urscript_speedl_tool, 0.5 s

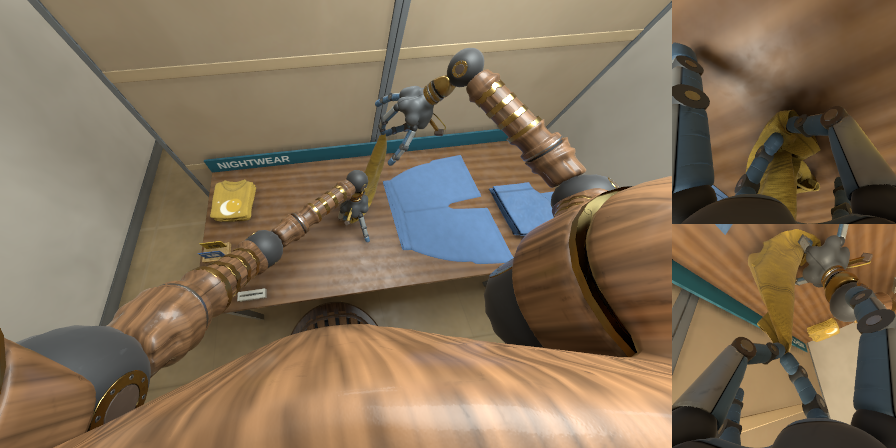R 172 563 647, -54 83 15, -83 -49 -28, 0, tips 0 -11 176, 115 0 177, 0 5 173, -116 0 177. L 78 954 516, 1 100 1, -89 1 -46, 14, tips 0 19 173, 139 0 164, 0 -15 170, -139 0 163. Base. Camera 969, 0 89 45, 100 0 0

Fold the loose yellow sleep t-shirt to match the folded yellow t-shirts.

speedl(in_tool([0.000, 0.000, 0.000, 0.00, 0.00, 0.00]), a=5) # right
rq_move(255) # right
set_thumb([0.000, 0.000, 0.000]) # right
set_index([0.000, 0.000, 0.000]) # right
set_middle([0.000, 0.000, 0.000]) # right
set_ring([0.000, 0.000, 0.000]) # right
speedl(in_tool([0.000, -0.009, 0.000, 0.00, 0.00, 0.00]), a=5) # left
rq_move(255) # left
set_thumb([0.000, -0.020, -0.006]) # left
set_index([-0.025, 0.000, 0.017]) # left
set_middle([0.000, 0.019, -0.008]) # left
set_ring([0.025, 0.000, 0.016]) # left
set_base([0.000, 0.000, 0.000])
